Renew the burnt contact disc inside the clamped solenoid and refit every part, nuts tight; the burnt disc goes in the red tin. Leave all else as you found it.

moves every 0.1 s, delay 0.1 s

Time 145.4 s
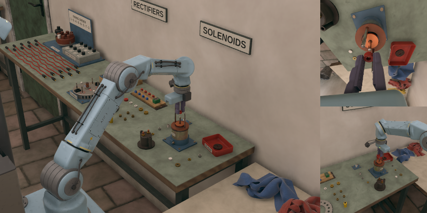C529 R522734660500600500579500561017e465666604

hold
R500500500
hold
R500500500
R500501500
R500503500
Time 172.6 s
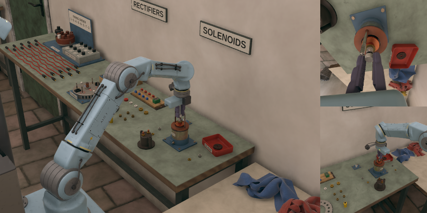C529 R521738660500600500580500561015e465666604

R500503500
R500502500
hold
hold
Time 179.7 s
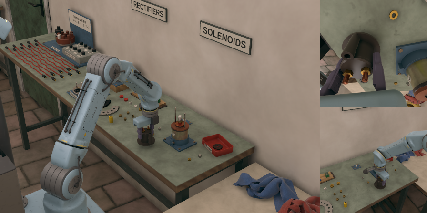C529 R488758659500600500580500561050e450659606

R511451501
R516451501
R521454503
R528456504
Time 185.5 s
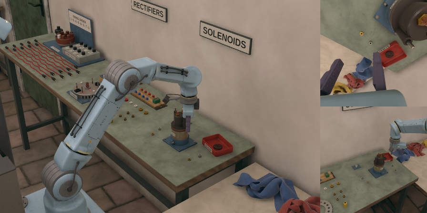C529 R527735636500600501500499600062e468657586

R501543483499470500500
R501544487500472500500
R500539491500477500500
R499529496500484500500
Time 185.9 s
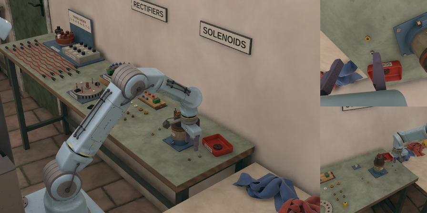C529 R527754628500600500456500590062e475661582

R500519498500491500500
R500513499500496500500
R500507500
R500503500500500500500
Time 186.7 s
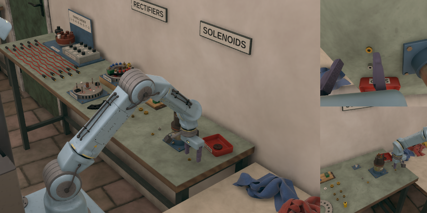C529 R527765627500600500441500581062e479665582

R500511500
R500512501
R500509500
R500507499
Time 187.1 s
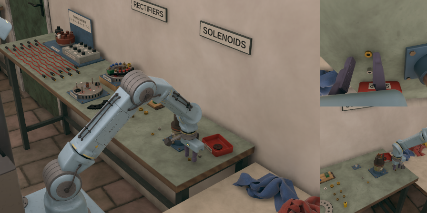C529 R527769627500600500441500581029e480666583

R501505498
hold
R501501499
hold
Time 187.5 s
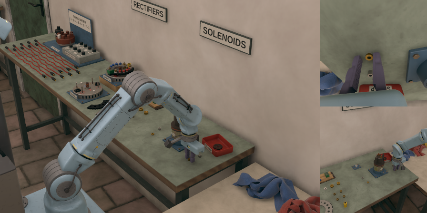C529 R528770627500600500441500581023e481667584

R500500500
R500500500500500500487
R500500500
hold
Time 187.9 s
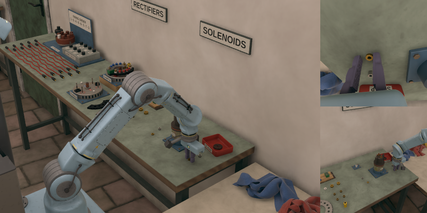C529 R528770627500600500441500581019e481667584

hold
R500500500500500500495
R500500500500500500495
hold
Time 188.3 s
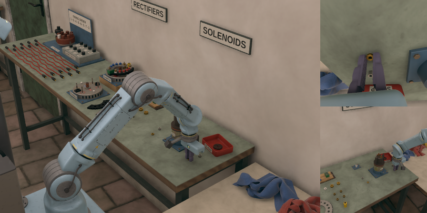C529 R528770627500600500441500581013e481667584

hold
R500489500500494500500
R499478501500486500500
R498468504500477500500
R498464508500471500500
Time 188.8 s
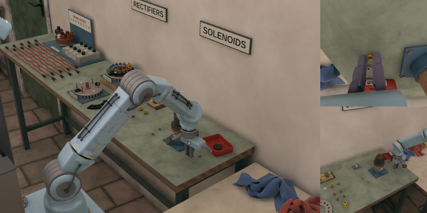C529 R527764627500600500431500572013e480665582

R498462512500467500500
R497465514500467501500
R497468516500466501500
R497470517500466500500
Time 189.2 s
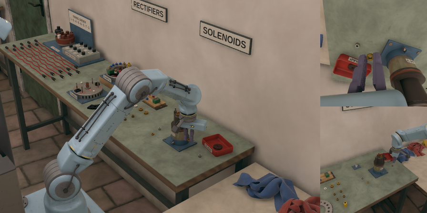C529 R526748632500600500405500531013e477661578

R497470519500466500500
R497470521500466500500
R497472523500467500500e503504505
R496474525500468500500
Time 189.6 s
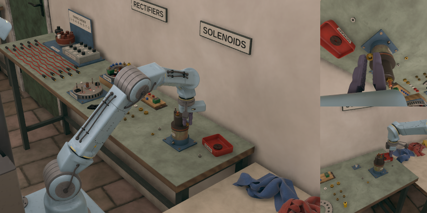C529 R525735641500600500402500480013e476661579

R497478523500473501500
R497484521500479501500
R499495514500487500500
R499502508501493500500
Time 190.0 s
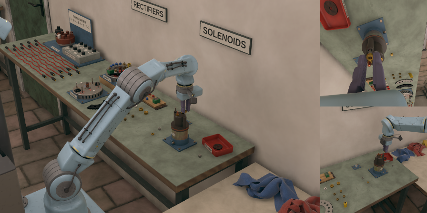C529 R524727650500600500416500446013e477664584

hold
R500502500
hold
hold
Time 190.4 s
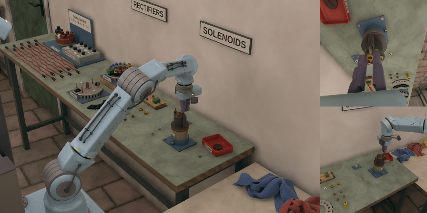C529 R523728651500600500418500443013e478665585

hold
R501501500
R501502500
R501504500
R500505500
R500505500
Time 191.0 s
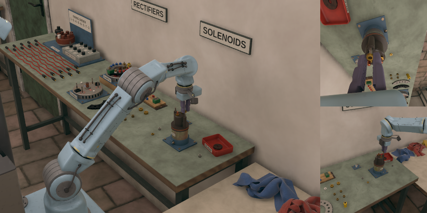C529 R524729651500600500418500443013e478665585

R500505500
R500505500
R500507500
R500506500
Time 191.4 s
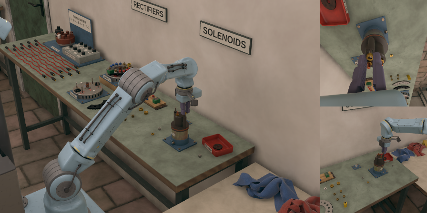C529 R524731651500600500418500443013e479665585

R500505500
R500504500
R500505500
R500504500
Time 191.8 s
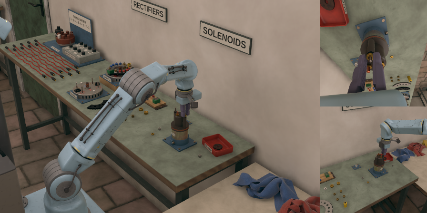C529 R524733651500600500418500443013e479666585

R500503500
hold
hold
R500501500499500500510
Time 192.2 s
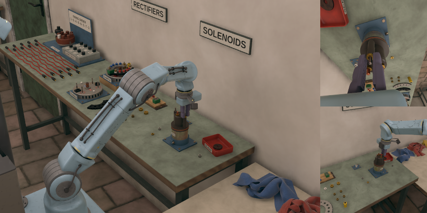C529 R524734651500600500418500443013e479666585

R500501500499500500508
hold
hold
R500496499
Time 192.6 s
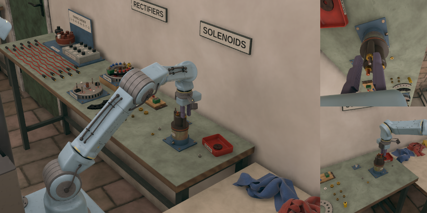C529 R524735651500600500418500443021e479666585

R500489497
R502488494
R506495489
R512509483
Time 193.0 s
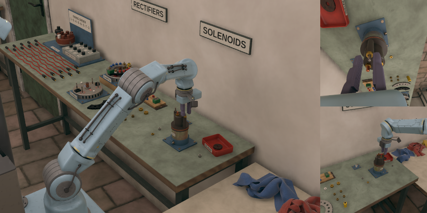C529 R524731650500600500418500443021e478665584

R516524477
R518535474500501500500
R518540474
R517541475
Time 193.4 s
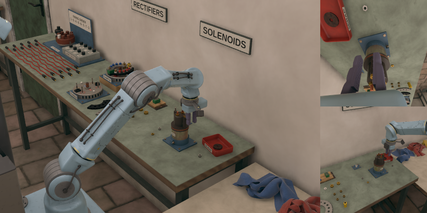C529 R530740641500600500417500444021e482666579

R516541476500501500500
R512535481
R509528486e513512491
R506519492
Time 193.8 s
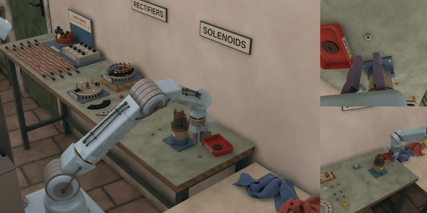C529 R537757631500600500417500445021e489671575

R503513496
R500507499
hold
hold
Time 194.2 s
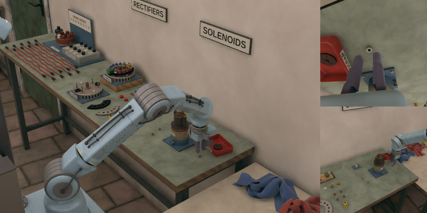C529 R538763629500600500417500445021e492674573

R500500500
hold
R500504500500501500500
R500510501500503500500
R500514501500503500500
R500513501
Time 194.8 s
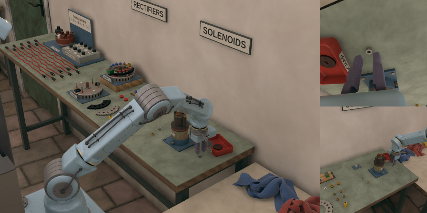C529 R538765629500600500416500446021e492675574

R500510501
R502507501
R502505501
hold
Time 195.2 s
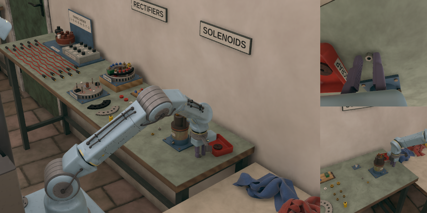C529 R538770629500600500415500447021e494678575

hold
hold
R500500500500500500488
R501499500
hold
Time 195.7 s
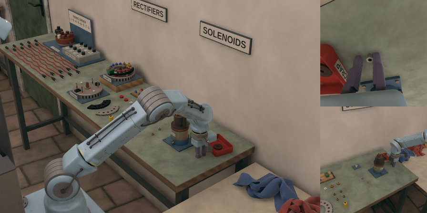C529 R539771629500600500415500447021e494678575

hold
R500500500500500500495
hold
hold
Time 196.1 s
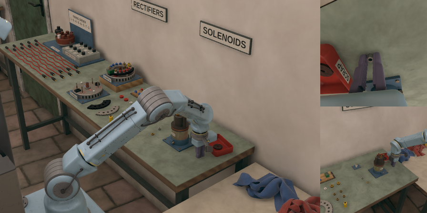C529 R539770629500600500415500447011e494678575

hold
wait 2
R500489501500497500500
R499476501500493500500
R497463503501488500500
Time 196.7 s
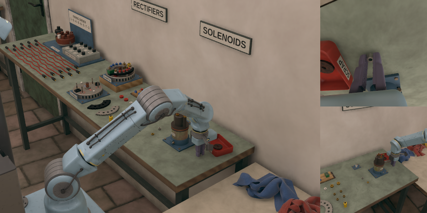C529 R539767629500600500417500445011e493677575

R496455506500484501500
R494453510500482500500
R491457514500481500500
R489459517500480500500
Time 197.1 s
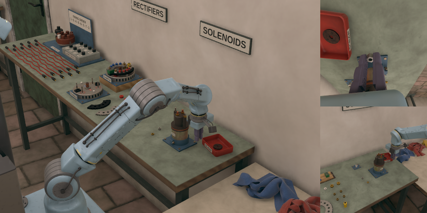C529 R537748633500600500433500426011e488670573

R487463520500481501500
R484464524500481501500
R482468526500482500500
R482476526500485500500
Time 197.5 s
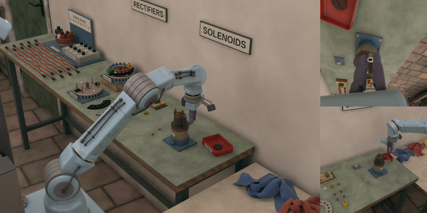C529 R530732642500600500457500410011e483666577

R484485523500489500500
R490496516500493500500
R495504508500497500500
R499505502500499500500
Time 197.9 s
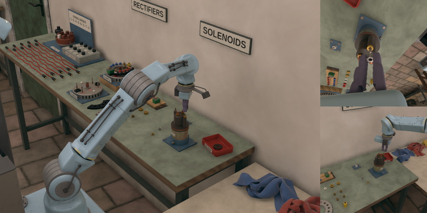C529 R525727651500600500471500404011e480666583

hold
hold
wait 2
R500501500
R500503500
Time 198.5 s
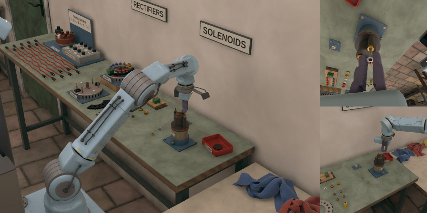C529 R525728651500600500471500404011e480666583

R500504500
R500505500
R500505500
R500505500
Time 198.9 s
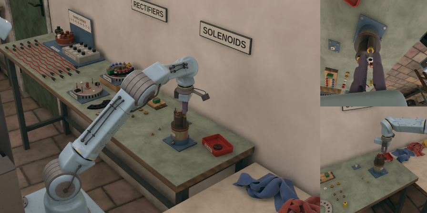C529 R525730651500600500471500404011e481666583

R500505500
R500506500
R500505500
hold
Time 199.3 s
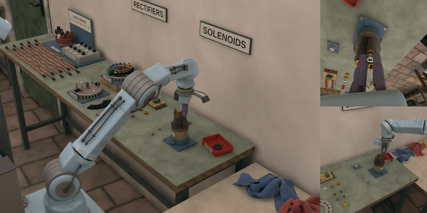C529 R525732651500600500471500404011e481667583

R500501500
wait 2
R500501500500505500500
R500501500500510500500e502501499
R500501500500516500500
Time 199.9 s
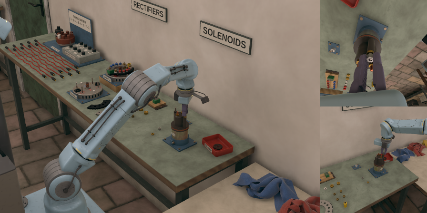C529 R524732651500600500466500406011e481667583

R500501500500522500500
R499501500500528500500
R499501501500533500500
R499501501499539500500
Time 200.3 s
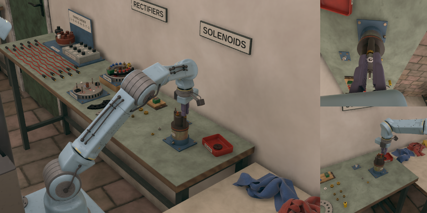C529 R524732651500600501436500423011e481666583

R499501501499545500500
R499501502500549500500
R500501502500551499500
R500501502499552500500
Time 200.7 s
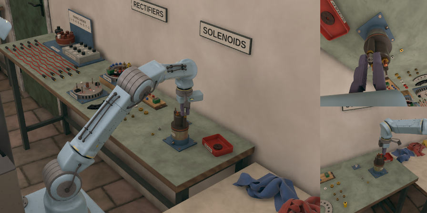C529 R523732652500600501402500481011e477665586

R501501502499553500500
R501501502499553500500e495500507
R502501502499554499500
R502501501500553500500
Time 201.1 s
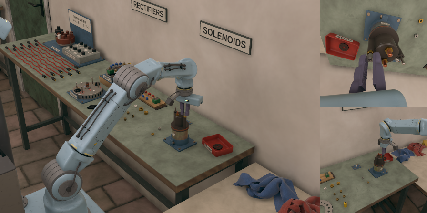C529 R524732653500600500418500557011e474664590

R502501501500553500500
R503501501499554500500
R503501500499555500500
R503501500499556500500
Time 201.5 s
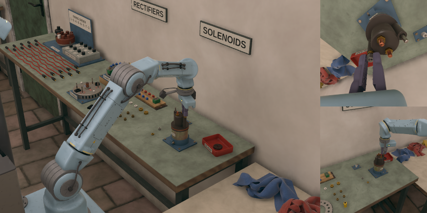C529 R524732654500600500485500599011e471664594

R503501499500555500500
R503501499500556499500
R503501498499557500500
R502501498499557500500e494501507
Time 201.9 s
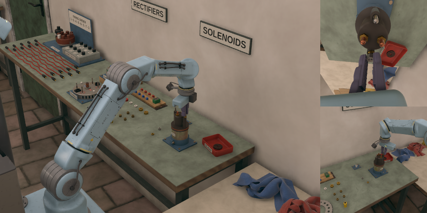C529 R526732654500600500562500578011e468664598

R502501497500557500500
R501501497500556499500
R501501497499557499500
R500501497500556500500
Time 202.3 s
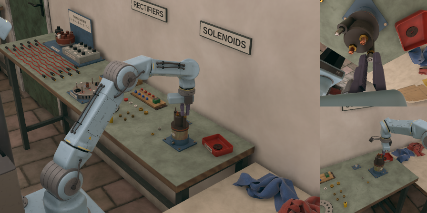C529 R526732653500600500600500505011e465664602

R500501498500549500500
R500501498500537500500
R500501499500523499500
hold
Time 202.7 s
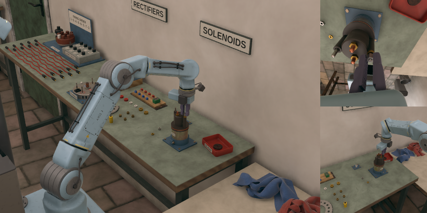C529 R526732652500600500582501443011e461664606

hold
R502501499500500500511
R503500498500498500500
R504500498500487500500
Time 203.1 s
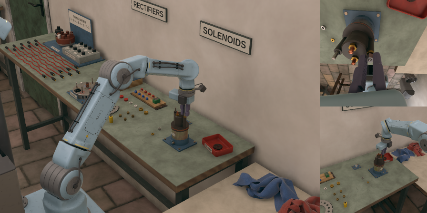C529 R526733651500600500580500440016e460664606

R503500501500474500500
R502500503500461500500
R501500505500450500500
R500500505500446500500
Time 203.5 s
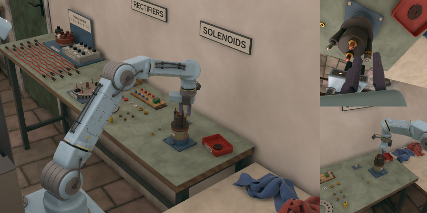C529 R527733652500600500598500481022e463665604

R499500505500445501500
R498500505500445501500
R498500504500445500500e510501491
R496500504500445500500e509500490
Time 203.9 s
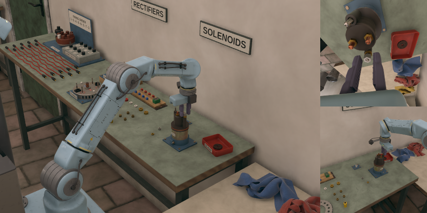C529 R527732654500600500580500560022e467665601

R496500503500446500500
R495500502500445500500
R495500501500445501500
R495500500500444501500
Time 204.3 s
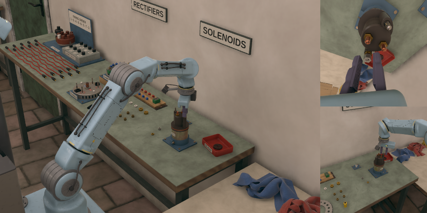C529 R525732655500600500510500600022e470665597

R495501499500445500500
R495500497500445500500
R496499496500445500500
R497500496500445500500
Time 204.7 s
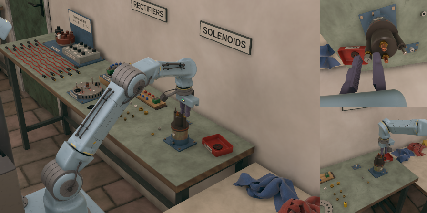C529 R523732654500600500433500574022e472664593

R497500496500447500500
R498500495500448501500e509501487
R500500495500447501500
R501500495500447500500
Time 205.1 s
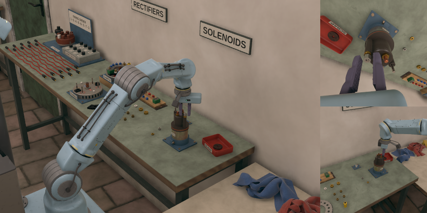C529 R522732652500600500400500504022e475664588

R501500496501446500500
R502500496500448501500
R504501496500449501500
R504500497500449500500
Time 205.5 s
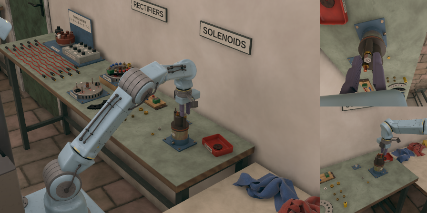C529 R523732650500600500427500432022e479665584

R504500497500452500500
R503500499500462500500
R502500500500474501500e507505495
R501500499500488501500
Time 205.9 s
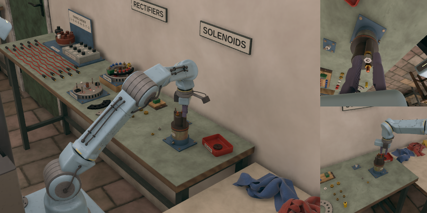C529 R524732650500600500483500402022e482667582

hold
hold
hold
hold
R500500503500500500486
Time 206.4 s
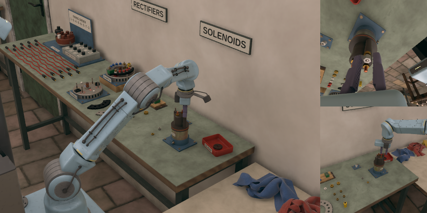C529 R525733649500600500488500401022e483668581

R500499505500502500500
R500500504500512500500
R499500501500525499500
R499500501500538499495
